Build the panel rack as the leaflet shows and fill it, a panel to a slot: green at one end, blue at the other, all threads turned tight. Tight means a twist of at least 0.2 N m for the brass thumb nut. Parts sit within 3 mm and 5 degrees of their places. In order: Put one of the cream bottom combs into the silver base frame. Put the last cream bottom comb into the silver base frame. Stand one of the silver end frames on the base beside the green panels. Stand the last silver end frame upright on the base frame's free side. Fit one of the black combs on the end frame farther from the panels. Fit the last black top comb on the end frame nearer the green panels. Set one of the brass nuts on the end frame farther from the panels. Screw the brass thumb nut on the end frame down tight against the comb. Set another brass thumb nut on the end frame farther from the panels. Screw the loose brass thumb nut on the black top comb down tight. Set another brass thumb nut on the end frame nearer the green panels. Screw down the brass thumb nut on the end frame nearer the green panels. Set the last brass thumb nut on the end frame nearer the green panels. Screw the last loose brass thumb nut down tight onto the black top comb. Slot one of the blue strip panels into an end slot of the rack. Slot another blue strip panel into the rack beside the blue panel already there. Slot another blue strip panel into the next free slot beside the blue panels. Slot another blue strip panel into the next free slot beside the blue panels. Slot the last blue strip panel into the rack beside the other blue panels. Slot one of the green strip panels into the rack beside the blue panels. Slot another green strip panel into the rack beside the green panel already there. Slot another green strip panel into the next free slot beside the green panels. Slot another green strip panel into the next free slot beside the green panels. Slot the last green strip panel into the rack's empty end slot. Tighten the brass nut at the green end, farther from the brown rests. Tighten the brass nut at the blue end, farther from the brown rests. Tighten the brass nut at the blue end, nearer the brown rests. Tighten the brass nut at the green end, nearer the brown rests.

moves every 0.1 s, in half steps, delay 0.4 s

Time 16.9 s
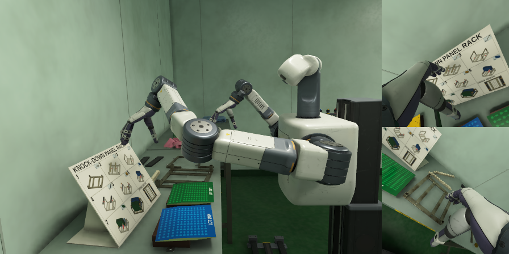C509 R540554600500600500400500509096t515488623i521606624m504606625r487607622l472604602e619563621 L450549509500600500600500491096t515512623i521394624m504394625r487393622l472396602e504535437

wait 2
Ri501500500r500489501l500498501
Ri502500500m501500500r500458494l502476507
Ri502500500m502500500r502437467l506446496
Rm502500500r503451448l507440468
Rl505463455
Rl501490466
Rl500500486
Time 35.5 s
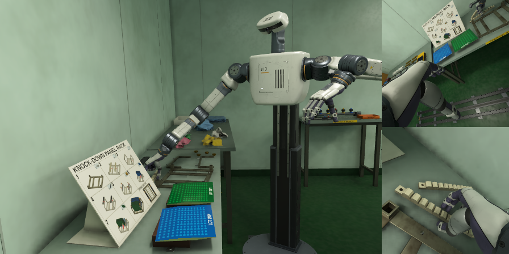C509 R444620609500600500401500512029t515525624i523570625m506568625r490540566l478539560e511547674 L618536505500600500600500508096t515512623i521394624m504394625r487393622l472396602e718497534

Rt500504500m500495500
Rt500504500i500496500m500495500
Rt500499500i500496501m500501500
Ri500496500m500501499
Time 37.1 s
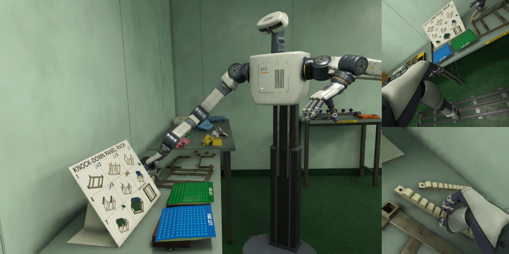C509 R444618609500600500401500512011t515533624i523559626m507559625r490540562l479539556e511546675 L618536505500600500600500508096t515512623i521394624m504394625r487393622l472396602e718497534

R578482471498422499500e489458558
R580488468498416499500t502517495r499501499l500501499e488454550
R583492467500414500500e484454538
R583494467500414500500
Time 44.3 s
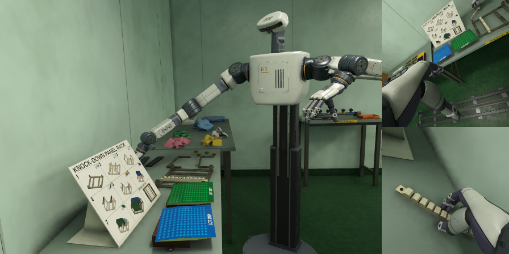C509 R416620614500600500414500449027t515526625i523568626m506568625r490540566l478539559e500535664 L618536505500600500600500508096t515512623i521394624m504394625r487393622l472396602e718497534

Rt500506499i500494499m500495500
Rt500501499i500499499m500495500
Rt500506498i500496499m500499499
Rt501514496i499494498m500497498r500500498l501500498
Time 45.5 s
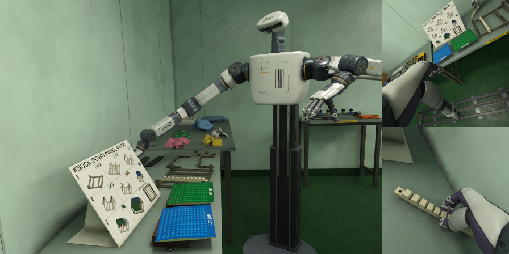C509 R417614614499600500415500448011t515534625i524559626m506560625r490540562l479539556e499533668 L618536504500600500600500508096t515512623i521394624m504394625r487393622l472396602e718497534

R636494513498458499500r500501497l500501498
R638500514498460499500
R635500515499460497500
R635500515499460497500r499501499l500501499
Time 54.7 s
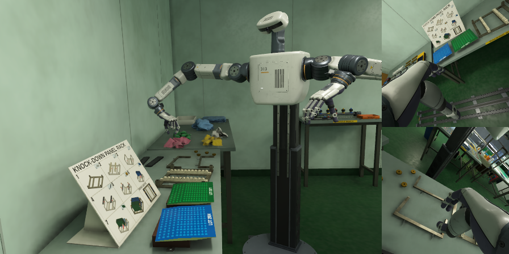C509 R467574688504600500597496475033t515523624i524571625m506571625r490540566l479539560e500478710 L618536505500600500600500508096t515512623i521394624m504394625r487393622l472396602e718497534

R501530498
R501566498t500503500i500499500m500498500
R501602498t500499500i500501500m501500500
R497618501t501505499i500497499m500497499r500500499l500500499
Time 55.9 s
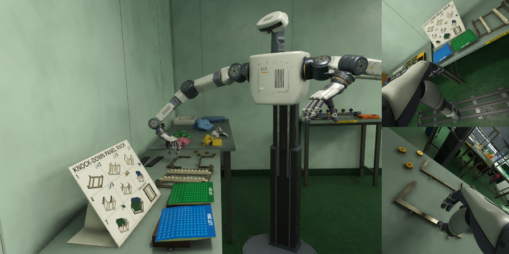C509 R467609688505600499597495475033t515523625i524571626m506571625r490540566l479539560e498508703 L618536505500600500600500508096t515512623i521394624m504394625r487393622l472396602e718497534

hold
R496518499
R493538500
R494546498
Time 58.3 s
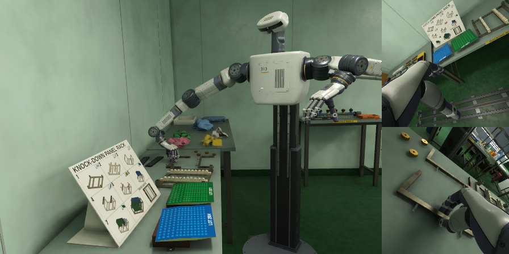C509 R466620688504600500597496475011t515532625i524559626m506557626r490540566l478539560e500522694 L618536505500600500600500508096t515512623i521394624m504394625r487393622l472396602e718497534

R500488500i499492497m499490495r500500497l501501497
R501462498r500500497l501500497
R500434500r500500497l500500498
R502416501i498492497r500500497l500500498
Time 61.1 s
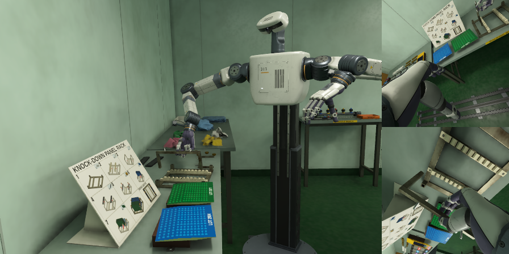C509 R481582587465518408508598517007t515535624i523558625m506557625r490542556l478541551e498512700 L618536505500600500600500508096t515512623i521394624m504394625r487393622l472396602e718497534

hold
R499502502
hold
hold
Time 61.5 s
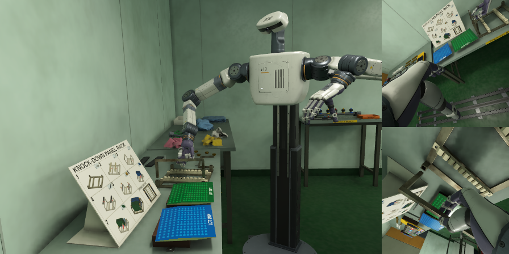C509 R482589577479504402501600504007t515535624i523557625m506557625r490543556l478541551e500523694 L618536505500600500600500508096t515512623i521394624m504394625r487393622l472396602e718497534

R497506501506504502500
R497510501512506503500
hold
R500502500
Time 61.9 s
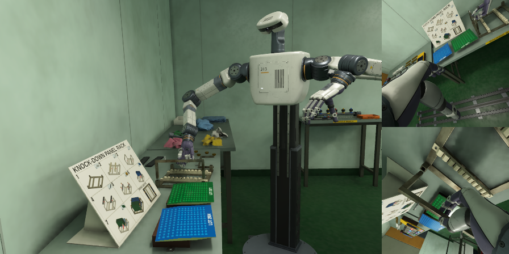C509 R482590578479504402501600504007t515535624i523557625m506557625r490543556l478541551e500524694 L618536505500600500600500508096t515512623i521394624m504394625r487393622l472396602e718497534

hold
hold
hold
R502506501
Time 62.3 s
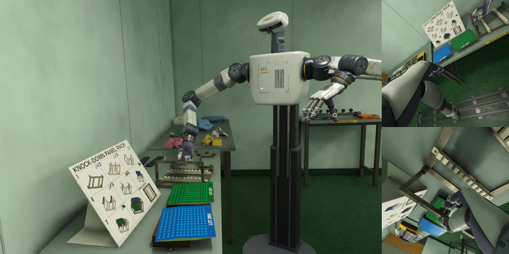C509 R482591578476509403500600509007t515535624i523557625m506557625r490543556l478541551e500525693 L618536505500600500600500508096t515512623i521394624m504394625r487393622l472396602e718497534

R503512502502500501500
R502516501
R500514500
hold
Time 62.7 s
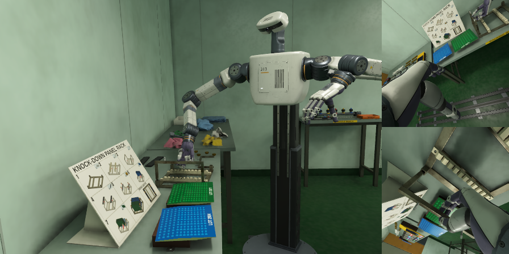C509 R482591578476509403500600509007t515535624i523557625m506557625r490543556l478541551e500525693 L618536505500600500600500508096t515512623i521394624m504394625r487393622l472396602e718497534

R502504501
R502500501
hold
hold
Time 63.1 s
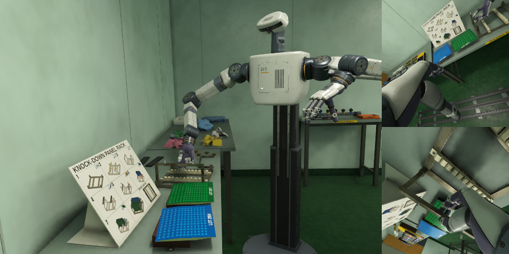C509 R482594578476510403499599510007t515535624i523557625m506557625r490543556l478541551e501526692 L618536505500600500600500508096t515512623i521394624m504394625r487393622l472396602e718497534

R500508500
R500518500
R502526501
R500524500
R500514500
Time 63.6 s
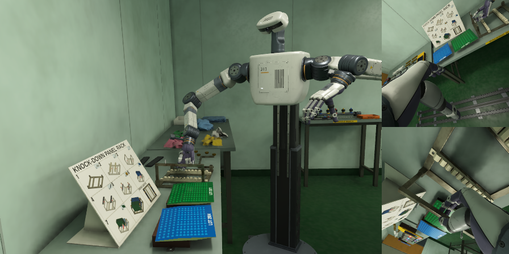C509 R482595578476510403499599510007t515535624i523557625m506557625r490543556l478541551e501527692 L618536505500600500600500508096t515512623i521394624m504394625r487393622l472396602e718497534

hold
hold
Rt500512496i499493497m500492496
R500500500t500504499i500498499m500497499
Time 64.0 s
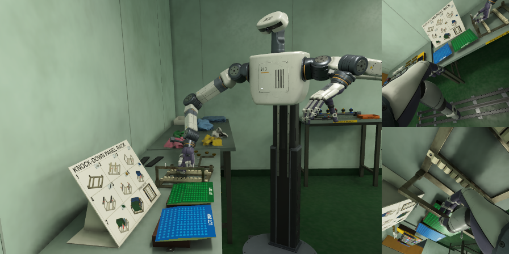C509 R482599578476510403499599510007t515535624i523557625m506557625r490543556l478541551e502529691 L618536505500600500600500508096t515512623i521394624m504394625r487393622l472396602e718497534

Rt500499500i500501500m500501500
Rt500497500i500503500m500503500
Rt500495500i500505500m500505500
Rt500488500i500513500m500514500r500500503l500500503
Rt500491500i500510500m500511500r500499504l500499503
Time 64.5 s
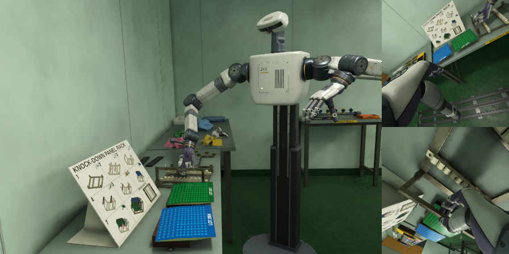C509 R482600578476510403499599510008t515534624i524558625m506557625r490543556l478541551e502530691 L618536505500600500600500508096t515512623i521394624m504394625r487393622l472396602e718497534

Rr500498507l501498506
Rl500499503
Rr500501503l500500503
Rr500500502l500500502
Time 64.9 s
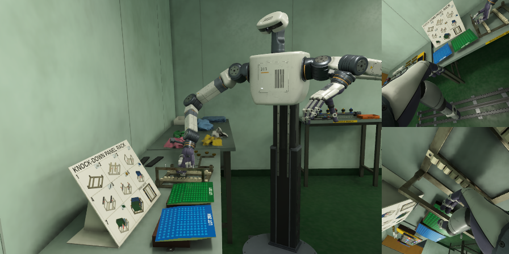C509 R482600578476510403499599510027t515526624i524568625m506568625r490543558l478541553e502530691 L618536505500600500600500508096t515512623i521394624m504394625r487393622l472396602e718497534

Rr500500502
R502500504
R506498523r500499501l501500501
R510492543r500499501
R513476552
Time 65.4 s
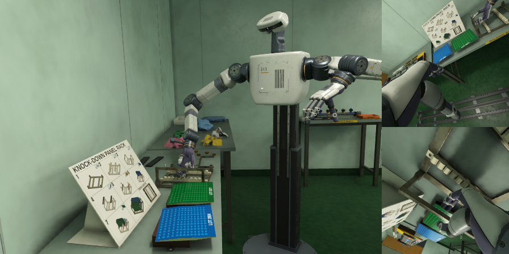C509 R482600578476510403499599510033t515523624i524571625m506571625r490542564l478540558e502530691 L618536505500600500600500508096t515512623i521394624m504394625r487393622l472396602e718497534

R513458552l500499501
R511436541
R509426533503502499500e490434537
R516446547516516494500
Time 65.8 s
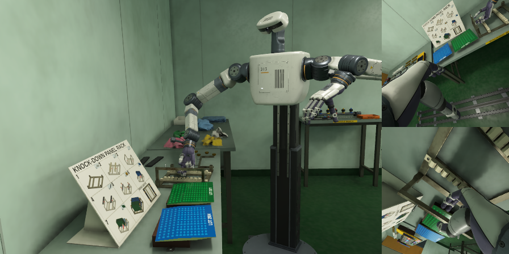C509 R483599582476510403499599510033t515523624i524571625m506571625r490540566l479540559e503528695 L618536505500600500600500508096t515512623i521394624m504394625r487393622l472396602e718497534

R525478573532532488500
R532502595542546480500
R535514604547552477500
R536520607549554471500
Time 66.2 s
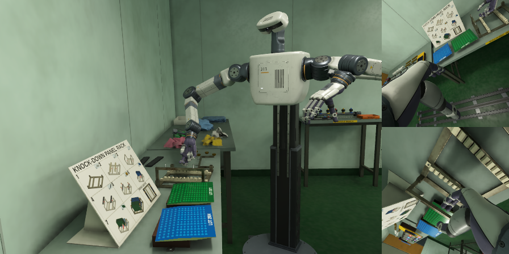C509 R485588591475510404500599511033t515523624i524571625m506571625r490540566l478539560e502516703 L618536505500600500600500508096t515512623i521394624m504394625r487393622l472396602e718497534

R535522609548556465500
R532524609541556461500
R530526608538554458500
R529526610535554452500
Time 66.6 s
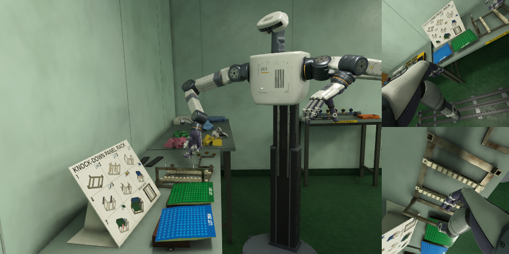C509 R490587609454538420517592534033t515523624i524571625m506571625r490540566l478539560e500507707 L618536505500600500600500508096t515512623i521394624m504394625r487393622l472396602e718497534

R528526611532556449500
R525526612526556448500
R524528611521556444500
R523528612515556442500
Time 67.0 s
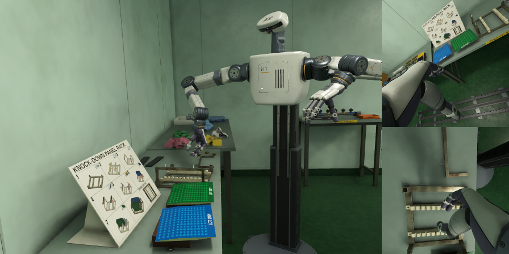C509 R496593632444570456553571546033t515523624i524571625m506571625r490540566l478539560e499501707 L618536505500600500600500508096t515512623i521394624m504394625r487393622l472396602e718497534

R521530611509554444500
R518536602503550449500
R513542587500544457500
R511548558499530470500
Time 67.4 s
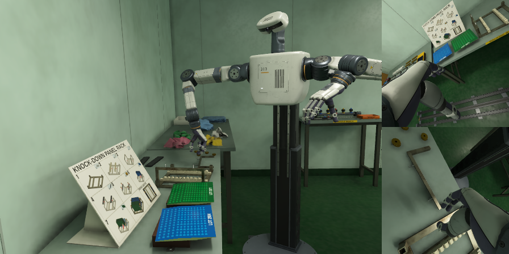C509 R503599655464593489588537530033t515523624i524571625m506571625r490540566l478539560e498489708 L618536505500600500600500508096t515512623i521394624m504394625r487393622l472396602e718497534

R507548529499516484500
R505532511
hold
hold
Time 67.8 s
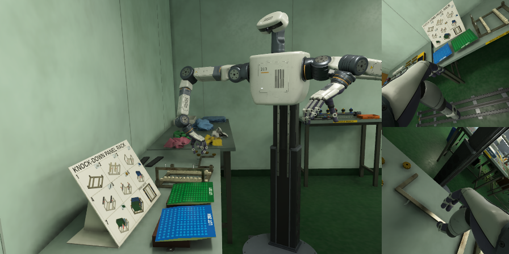C509 R508606677498600501600502497033t515523624i524571625m506571625r490540566l478539560e498486709 L618536505499600500600500508096t515512623i521394624m504394625r487393622l472396602e718497534

hold
hold
R499518497
R502536497
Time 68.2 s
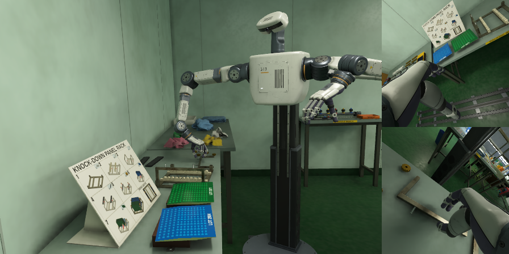C509 R509612681505600500599495490033t515523624i524571625m506571625r490540566l478539560e499493709 L618536505500600500600500508096t515512623i521394624m504394625r487393622l472396602e718497534

R502544497
R501538498
R500524500
hold
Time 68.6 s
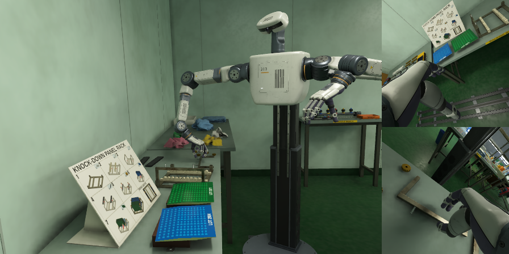C509 R509613681504600500599496490033t515523624i524571625m506571625r490540566l478539560e499494710 L618536505500600500600500508096t515512623i521394624m504394625r487393622l472396602e718497534

hold
hold
hold
Rt500504500i500496500m500495500
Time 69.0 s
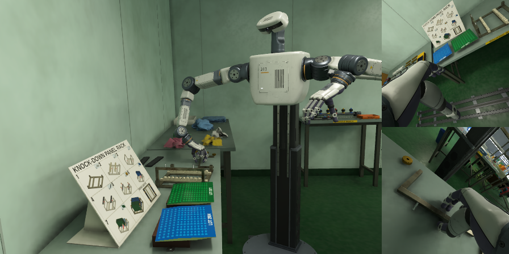C509 R509620680504600500599496490033t515523624i524571625m506571625r490540566l478539560e501502710 L618536505500600500600500508096t515512623i521394624m504394625r487393622l472396602e718497534

hold
Ri500496500m500495500
Rt500504500i500496500m500495500
Ri500496500m500495500
Rt500505500i500496500m500495500
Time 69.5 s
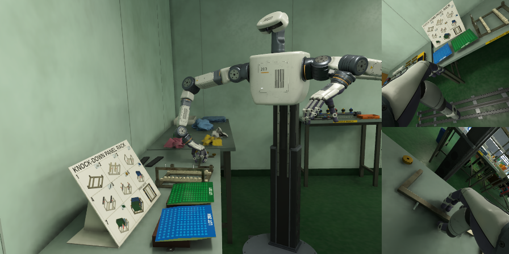C509 R509620680504600500599496490030t515524624i524569625m506569625r490540566l478539560e501502710 L618536505500600500600500508096t515512623i521394624m504394625r487393622l472396602e718497534

Rt500505500i500496500m500495500
Rt500506500i500496500m500495500
Rt500506500i500496501m500500499
Rt500507499i500496500
